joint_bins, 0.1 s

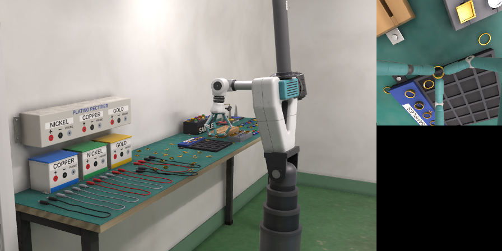R joints 84 72 -80 81 -90 85 58, 559 -448 10, 3 8 -100, -66 75 4, 16, tips 0 -15 166, 13 7 166, -12 7 167. Torso joints 262. Base. Camera -594 1526 542, 55 -81 -19, -83 -56 0

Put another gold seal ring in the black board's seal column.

128 127 125 129 128 125 128 2 128 128 128 128 128 128 128 128 128 129 128 128 128
